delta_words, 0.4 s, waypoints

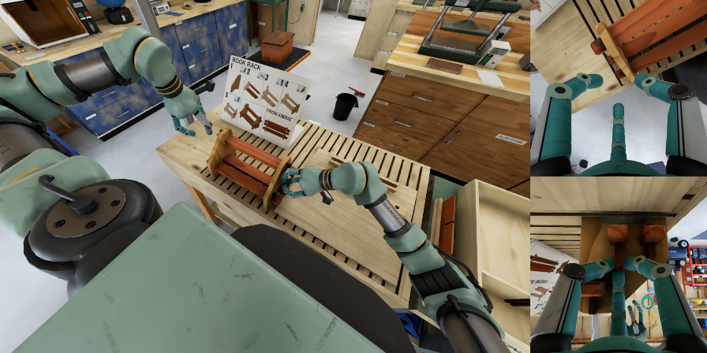R 75 517 350, -63 67 40, -75 -38 -55, 9, tips 0 -14 147, 13 8 146, -8 5 144. L -210 384 477, 15 96 22, 83 0 -56, 50, tips 0 33 147, 29 -16 147, -28 -16 147. Base. Camera 614, 0 81 59, 100 0 0

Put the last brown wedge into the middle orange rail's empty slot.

R right 6 up 2 near 4 tipright 1 open 7t500498500i502501500m495502501 L right 0 close 1t500500500i500500500m500500500 B500500500
